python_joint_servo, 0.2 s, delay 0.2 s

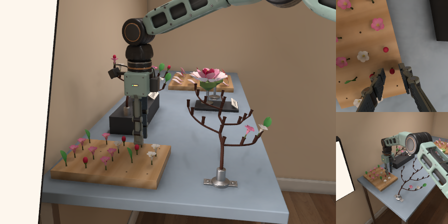R joints 21 63 6 50 -6 66 -15, 669 -217 64, 1 -1 -100, -3 -100 1, 35. Torso joints 403. Base. Camera 472 582 401, 14 -94 -31, -99 -15 1
arm.servo_j([0.365, 1.102, 0.098, 0.877, -0.105, 1.154, -0.254])
arm.gripper.move(0.035)
torso.move(0.403)
base.move(0.000, 0.000, 0.000)

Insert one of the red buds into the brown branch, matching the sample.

arm.servo_j([0.365, 1.112, 0.097, 0.882, -0.106, 1.138, -0.253])
